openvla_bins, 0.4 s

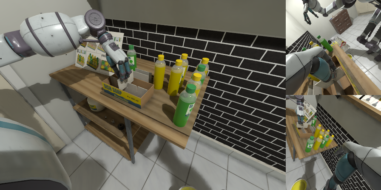R 377 6 158, 0 76 65, 1 -65 76, 119, tips 21 -14 152, 30 130 154, 6 130 155. L -109 -91 579, 8 74 67, -80 -35 49, 0, tips 21 -48 153, 30 -68 154, 6 -66 155. Base. Camera 451, 0 -76 -65

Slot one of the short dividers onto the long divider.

128 128 128 128 128 128 255 128 128 128 128 128 128 128 128 128 131 136 134 126 127 129 0 128 128 128 128 128 128 128 128 128 128 128 128
